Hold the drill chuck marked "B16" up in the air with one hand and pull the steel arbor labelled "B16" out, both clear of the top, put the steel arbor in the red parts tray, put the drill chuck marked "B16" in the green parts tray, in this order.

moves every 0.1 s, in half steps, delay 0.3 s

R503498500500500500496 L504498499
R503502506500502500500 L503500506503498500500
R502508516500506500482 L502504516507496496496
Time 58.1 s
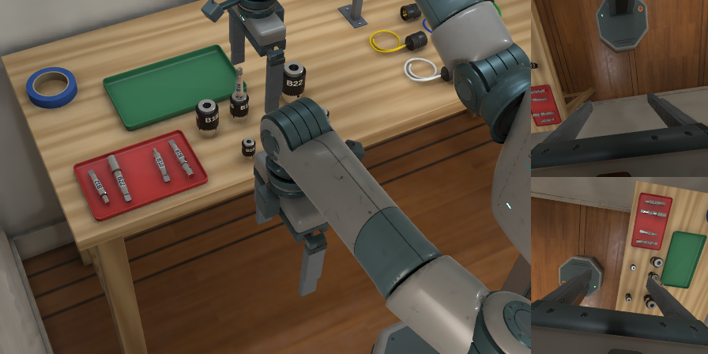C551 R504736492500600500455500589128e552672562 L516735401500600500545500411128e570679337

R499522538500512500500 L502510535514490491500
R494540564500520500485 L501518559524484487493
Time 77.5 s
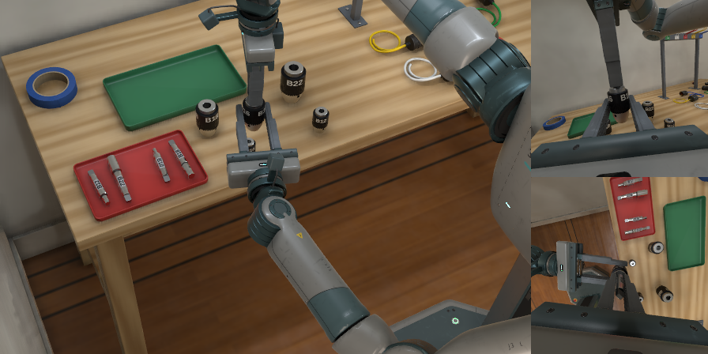C551 R504750498500600501488499599017e545701569 L503760503487498599599500513042e568772371

R504498499
R504504499 L503496497
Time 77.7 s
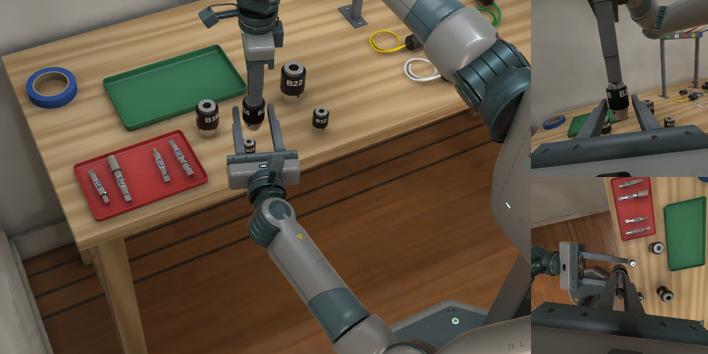C551 R504749497500600500488500599017e545701569 L504762503487498599599500513056e568772371

R504514499 L503492497
R504528499 L504486499497502500500
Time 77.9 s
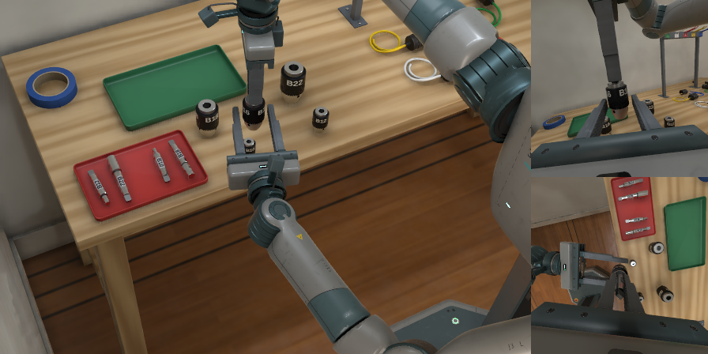C551 R504749498500600500488500599017e545701569 L504762503487499599599500513056e568772371

R503534500 L504484499
R503526500 L504484499
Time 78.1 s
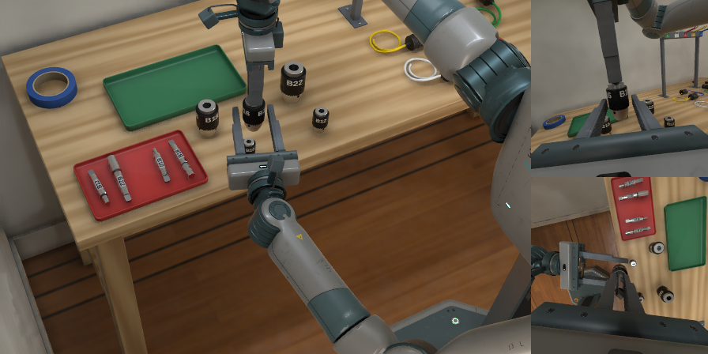C551 R504750497500600500488500599017e545702569 L504762503487499599599500513056e568772371

R504514499
hold
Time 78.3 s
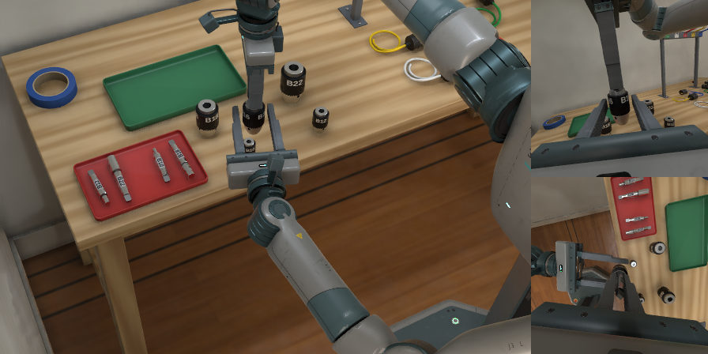C551 R504752497500600500488500599017e545702569 L503761502487499599599500513056e568772371

hold
hold
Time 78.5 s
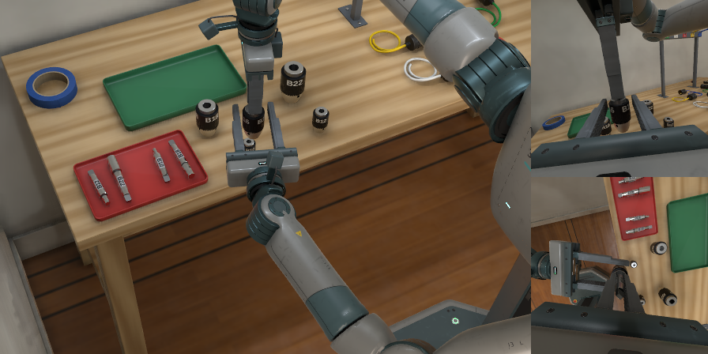C551 R504756498500600500488500599017e545704570 L504760502488500599599500512056e567770371

R503494500 L504496499500502500460
L504496499500502500460
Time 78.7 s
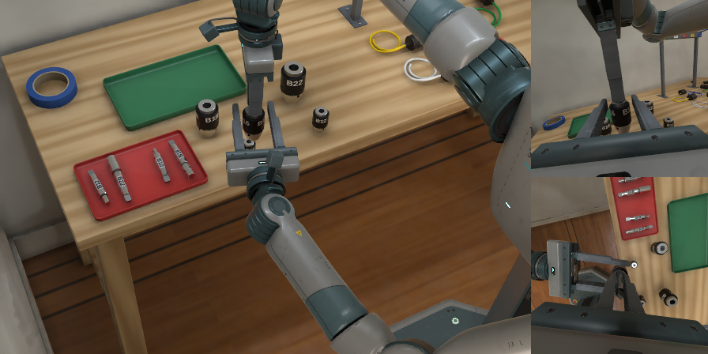C551 R504756497500600500488500599017e545704570 L504760502488500599599500512056e567770370

L504496499500500500460
L504496499500500500490
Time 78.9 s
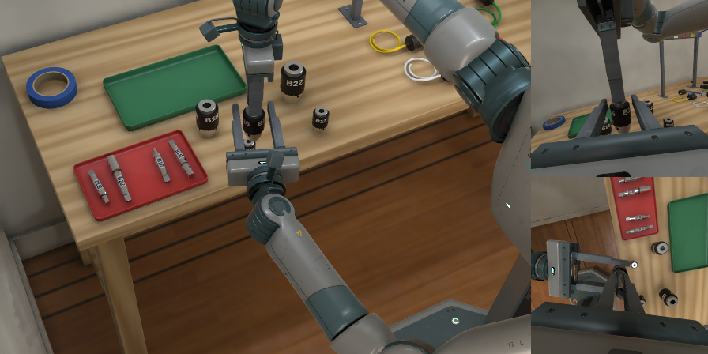C551 R504756497500600500488500599017e545704570 L504760502488500599599500512056e567770370

L504496499500500500490
L504496499500500500490
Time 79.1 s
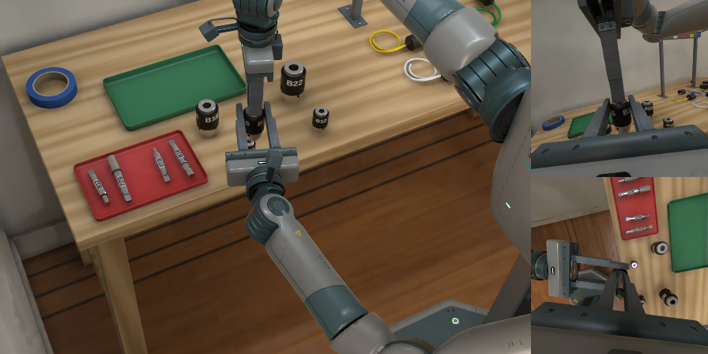C551 R504757497500600500488500599017e545704570 L503760502488500599599500512042e567770371

hold
hold
hold
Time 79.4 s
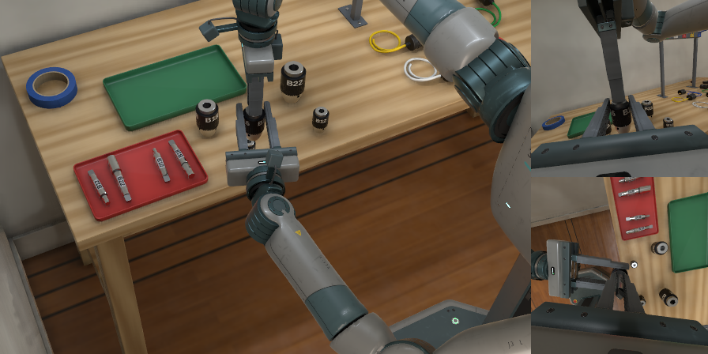C551 R504756498500600500488500599017e545704570 L503760502488500599599500512042e566770370

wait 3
L506496497
hold
hold
R501386499e490458485 L506546497
R501296499 L506588497
R501286496 L504608496
R504490501503500500500 L504490501503500500500
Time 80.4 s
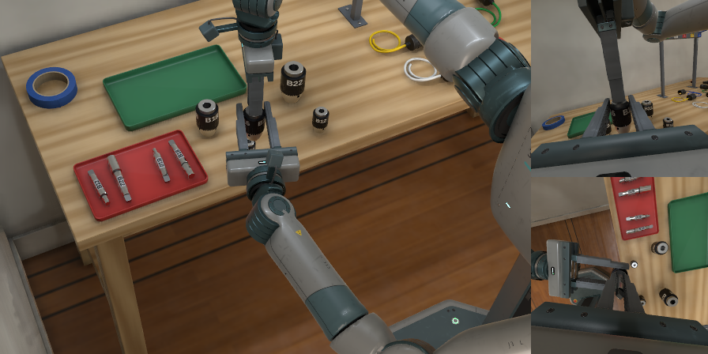C551 R504756497500600500488500599017e545704570 L504760502488500599599500512042e566769370

hold
hold
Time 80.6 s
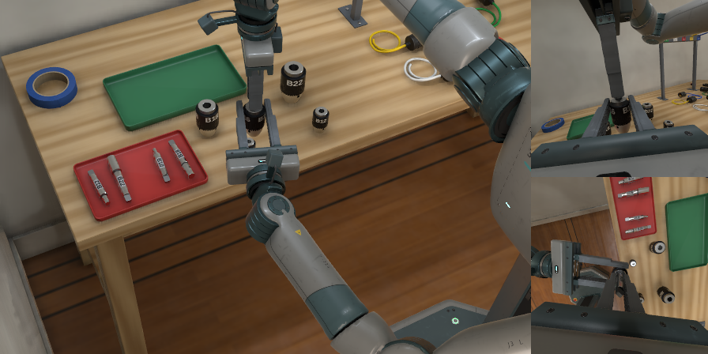C551 R504753498501600499488501599017e545704570 L504759502488499599599500512042e567770371

hold
hold
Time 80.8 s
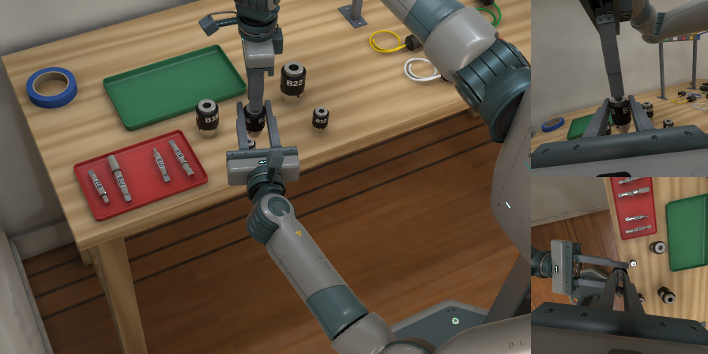C551 R504753498500600501488500599016e545703569 L504759503488498599599500512042e567771371

R504478499 L504510499
R504460499 L504522499
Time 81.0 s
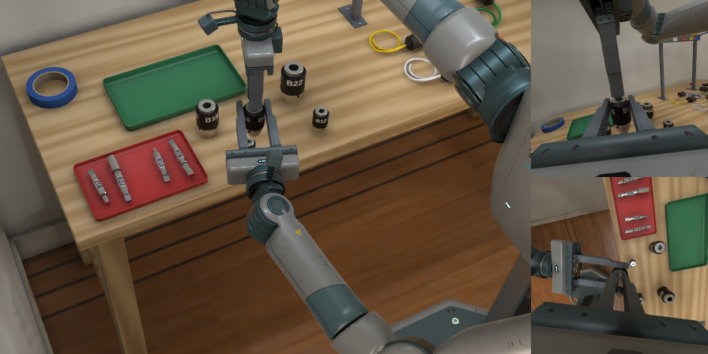C551 R504753498501600501488499599016e545703569 L504758503488498599599500512042e567770371

R504444499 L504536499
R503432497 L504552496
R501426496 L503564494
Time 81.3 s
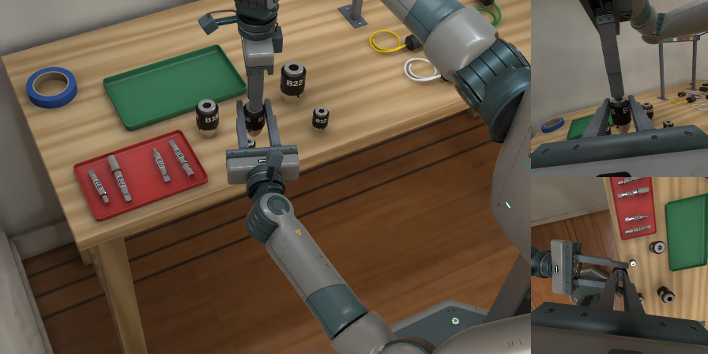C551 R504752498501600501488499599016e545703569 L504758503488498599599500512042e567770371

R504444499 L500532497
R506474500
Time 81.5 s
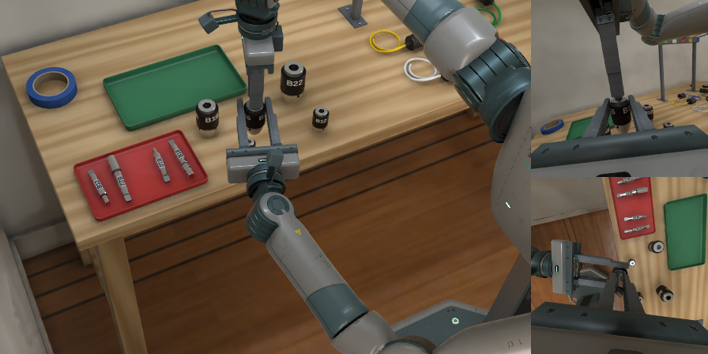C551 R504751498501600502488498599017e545702569 L504757503489496599599500511042e567771372

hold
hold
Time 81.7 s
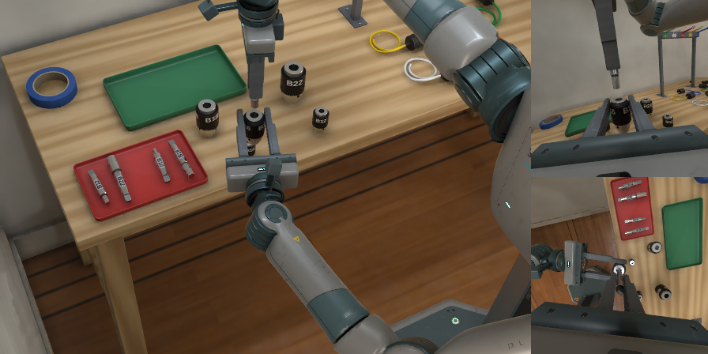C551 R504744498500600500488500599016e545699568 L504765503489498599599500511042e569775373

R504498499 L504496499
hold
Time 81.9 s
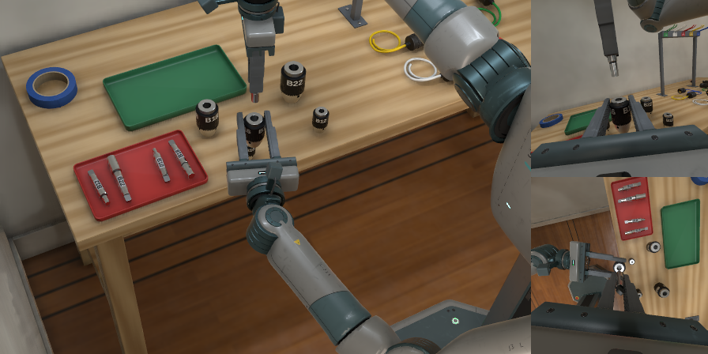C551 R504742498501600500488500599016e545698568 L504766503488498599599500512042e570776373

hold
R492496500503504503505
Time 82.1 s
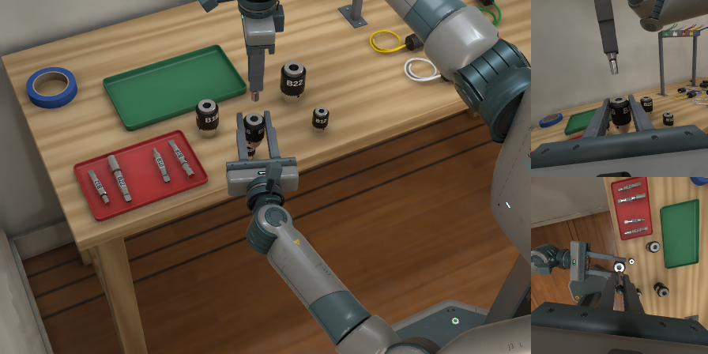C551 R504741498501600500488500599016e545698568 L504767503488498599599500512042e570776374

R477496503503510506500
R452496506506522511500
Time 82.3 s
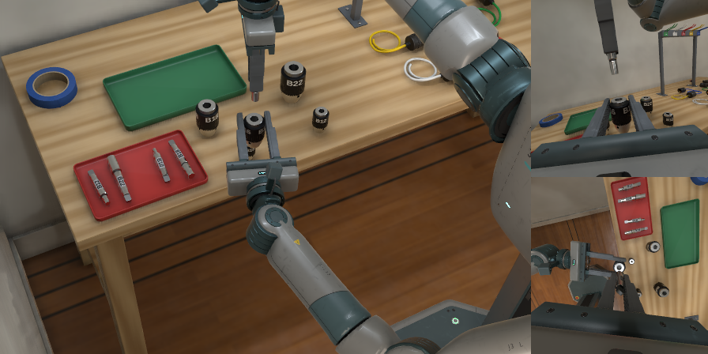C551 R504741498501600500488500599016e545697568 L504767503488498599599500512042e570776373

R429498509509532517500
R414502511512538520500
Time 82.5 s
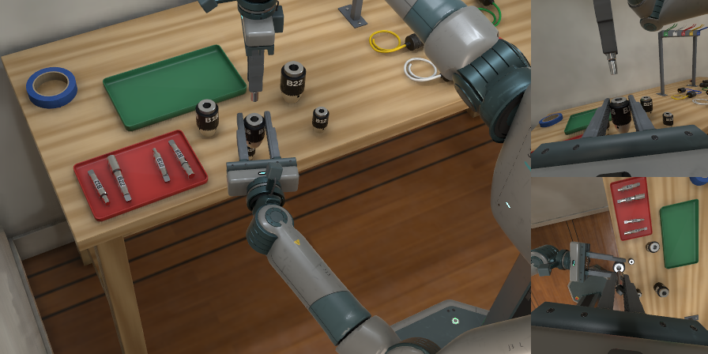C551 R503741498500600501489499599016e545697568 L504767503488498599599500512042e570776373

R407508512513542524500e473478471
R404518513513544524500
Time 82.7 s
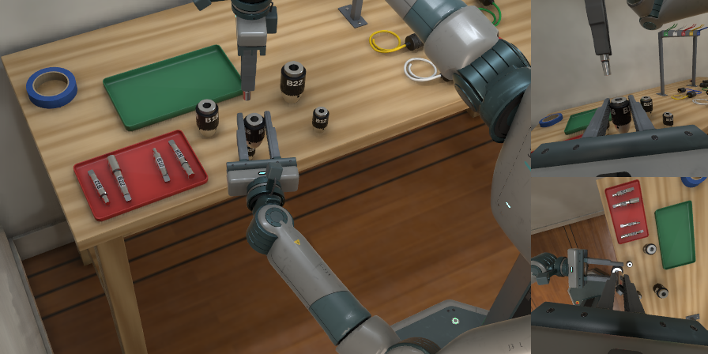C551 R499741499497600503496497600016e544696567 L504767503488498599599500512042e570776373

R405528514513544527500
R410538515512544525500
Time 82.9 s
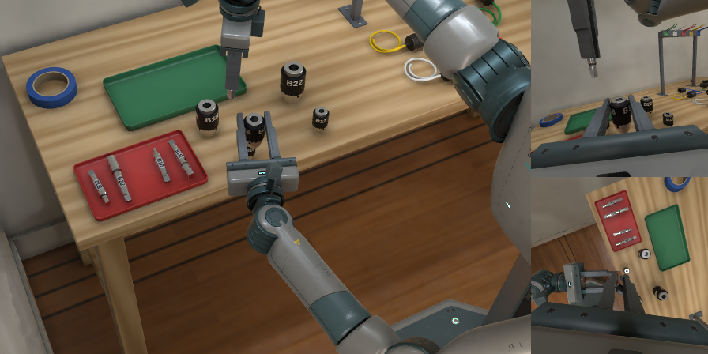C551 R491742500493600507507494600016e542693565 L504767503488498599599500512042e570776373

R417546514513544527500
R422554514514544525500
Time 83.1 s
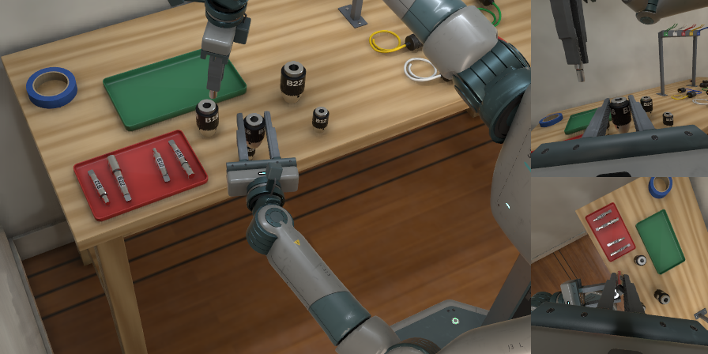C551 R483744501487599512520491598016e540692562 L504767503488498599599500512042e570776373

R429560512514544525500
R432566512512544525500e456500454
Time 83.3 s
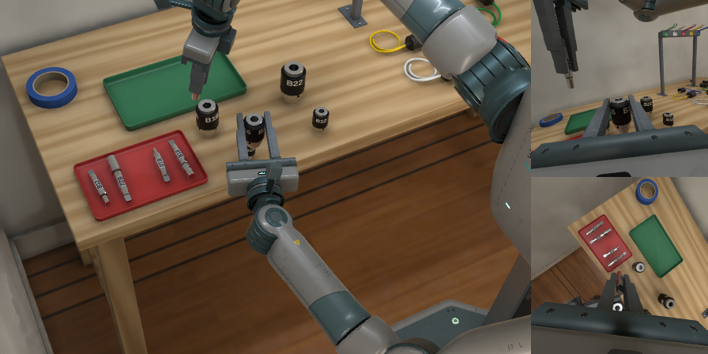C551 R475747502482597517533490594016e538690560 L504767503488498599599500512042e570776373

R435568512512544525500e453506451
R438570512512544525500e448508444
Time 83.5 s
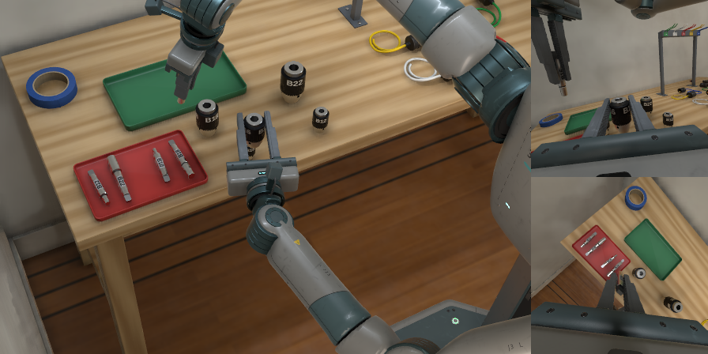C551 R470751503479595522543489590016e535689556 L504767503488498599599500512042e570776373

R441570512513544524500e447500434
R441570512513542524500e444492420
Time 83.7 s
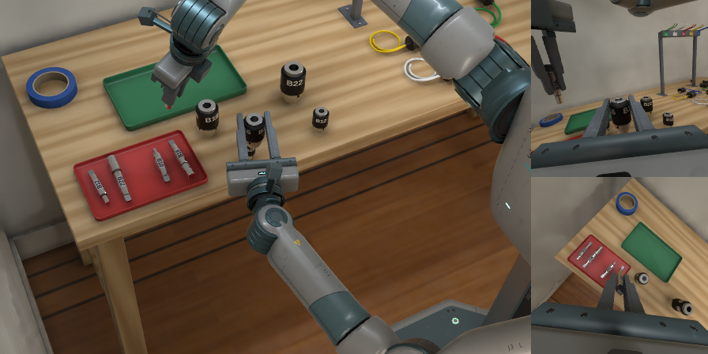C551 R464756503476593528554489583016e531688552 L504767503488498599599500512042e570776373

R442570511512542525500e442490410
R445572511512542525500e442492402
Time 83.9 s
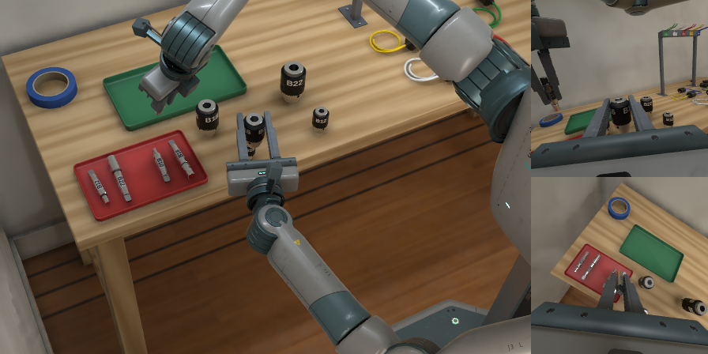C551 R459762505474590535565490575016e528688548 L504767503488498599599500512042e570776373

R449578509512540522500e442508402
R456592508509528517500e445518405
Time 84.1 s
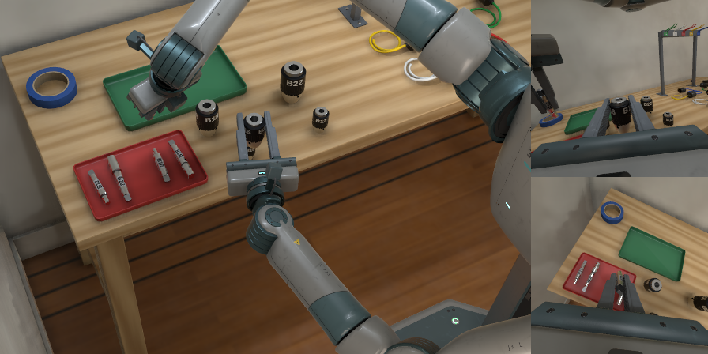C551 R452770506473586543577492563016e523688542 L504767503488498599599500512042e570776373

R463608503
R480612497
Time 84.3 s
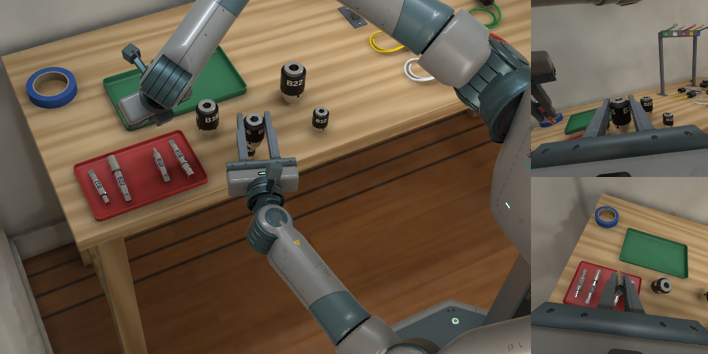C551 R448775506473584547583495556016e519687535 L504767503488498599599500512042e570776373

R496606490e464552448
R510586479e471528441
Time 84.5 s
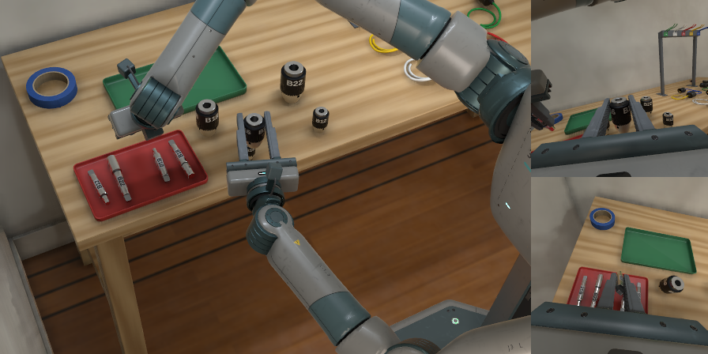C551 R443784507474580553589498546016e514688526 L504767503488498599599500512042e570776373

R517566472e474506427
R518548470e478494422
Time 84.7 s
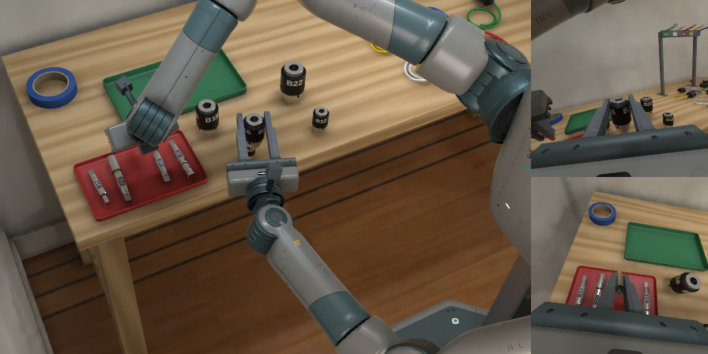C551 R441794507474580554589499545016e511691521 L504767503488498599599500512042e570776373

R515538479499500499505e482494430
R508524489e488498452
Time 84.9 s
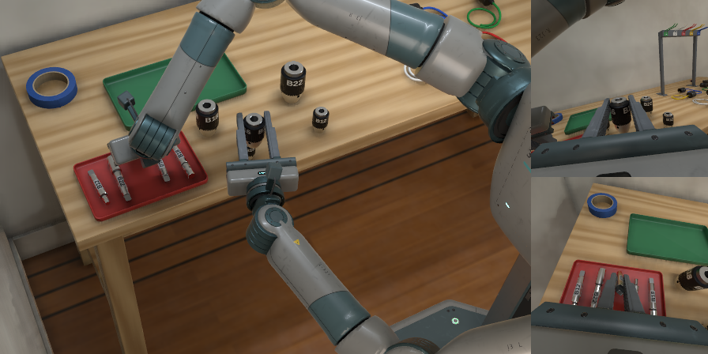C551 R441801505473580554589500545017e509694517 L504767503488498599599500512042e570776373

R504512496499500499510
hold
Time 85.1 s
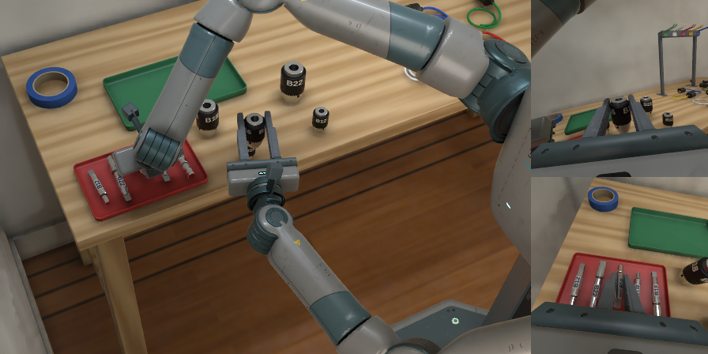C551 R443806503473579554589500545017e507693510 L504766503488498599599500512042e570776373

hold
R503502500500500500500
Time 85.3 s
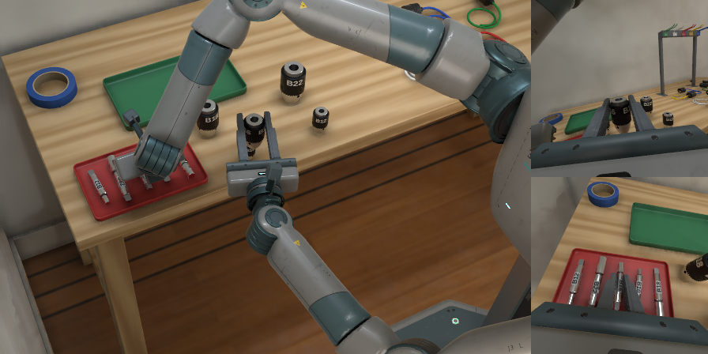C551 R443808502473580554589499545027e506692505 L504767503488498599599500512042e570776374

hold
hold
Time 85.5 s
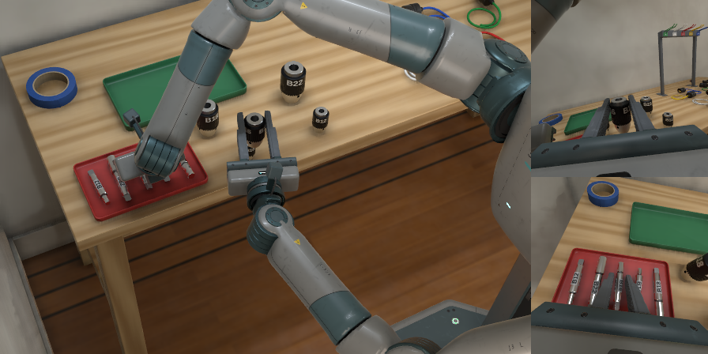C551 R443808502473580554589500545027e506692505 L504766503488498599599500512042e570776374

hold
R503488500
R503472500499498499504
R504442499497490494500
R504412496494482492504
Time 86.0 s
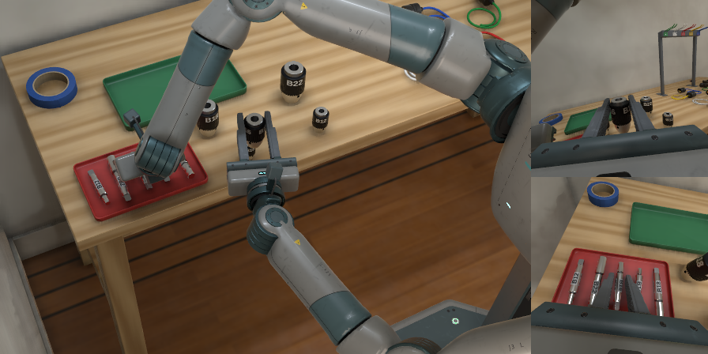C551 R443808502473580554589500545027e506692504 L504767503488498599599500512042e570776374

R504394496491472486500
R504386496490466482505
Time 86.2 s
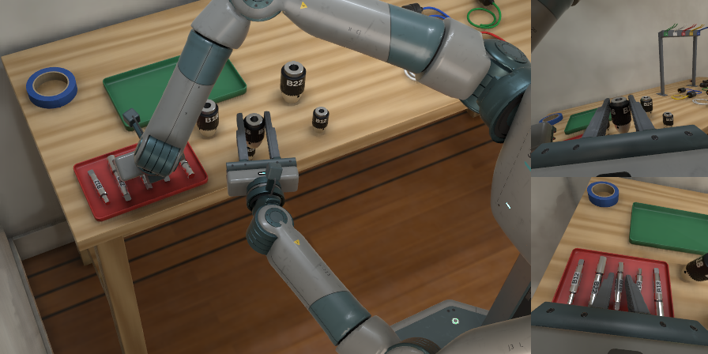C551 R443807502473580554589499546031e506691505 L504767503488498599599500512042e570776374

R506384494490462479500
R510386493490460479504
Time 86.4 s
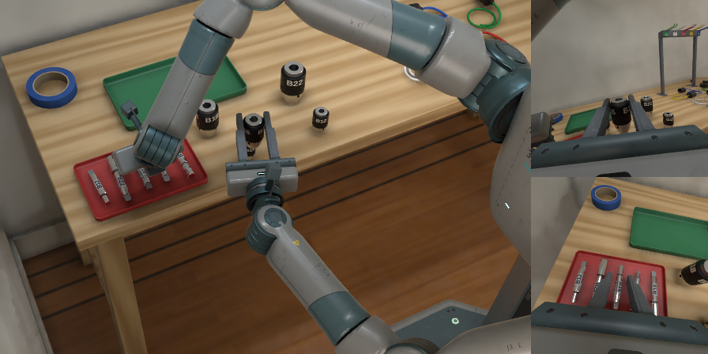C551 R443801502472581551587498549035e508686508 L504767503488498599599500512042e570776374

R525388491488460480500e553462577
R544394492488460480504
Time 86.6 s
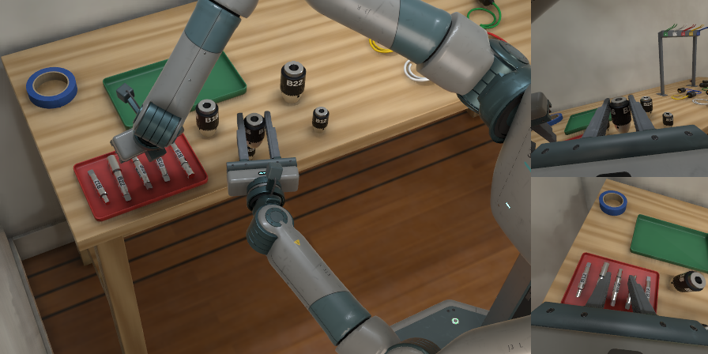C551 R443794502472583548583497555040e512680514 L504766503488498599599500512042e570776374

R566406492490460479500
R583420492490458479505
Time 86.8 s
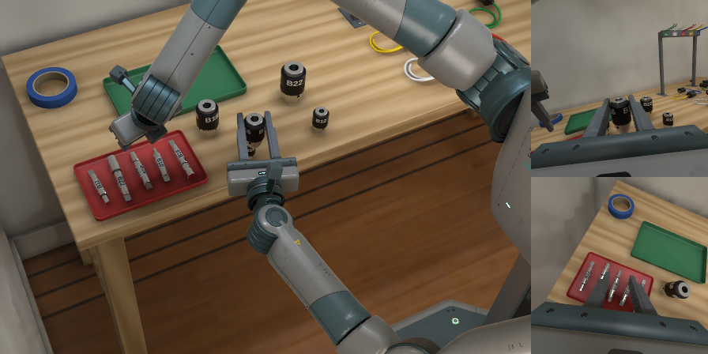C551 R443785501472586542576493564044e517675520 L504767503488498599599500512042e570776374

R597436492490458479500
R610450493488460478504
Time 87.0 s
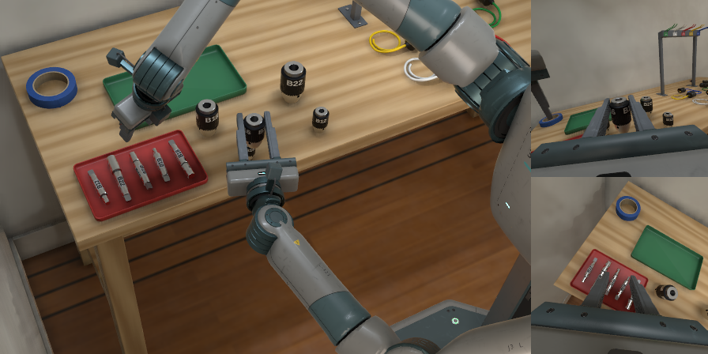C551 R446774500473590534565491575048e522672527 L504767503488498599599500512042e570776374

R616462493488460478500
R620470491488460478504
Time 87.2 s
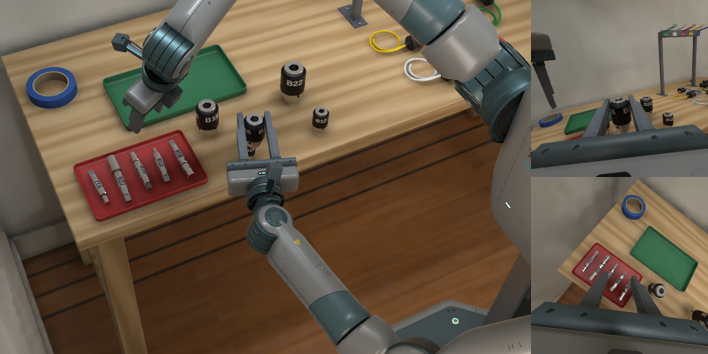C551 R452766500474592528555490583053e527670534 L504767503488498599599500512042e570776374

R622476493490460476500
R624480493490460476505e549546573
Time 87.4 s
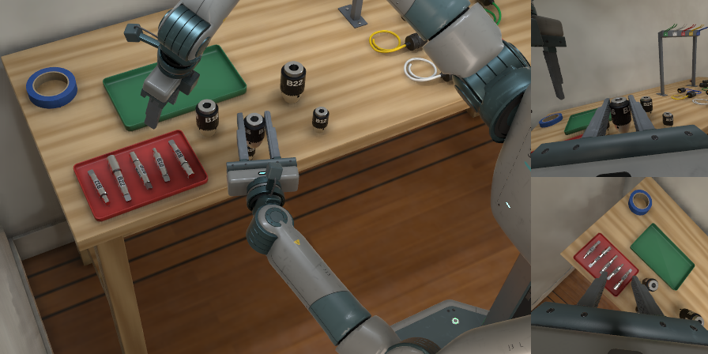C551 R461762500477595522544490589057e533669542 L504767503488498599599500512042e570776374

R626480494490460476500
R626484494488460478500
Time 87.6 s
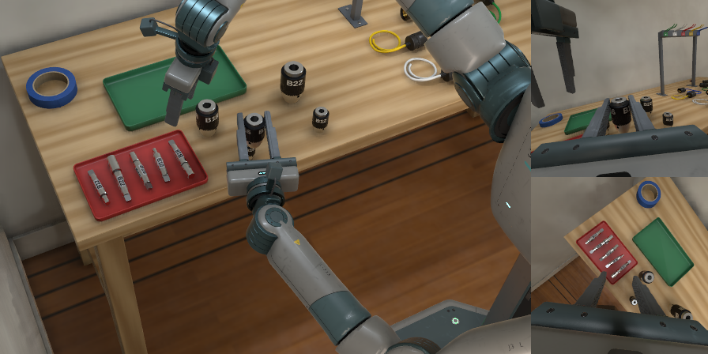C551 R468760499479596518536491593061e538671550 L504767503488498599599500512042e570776374

R617496494490462479500
R606512494491464480500
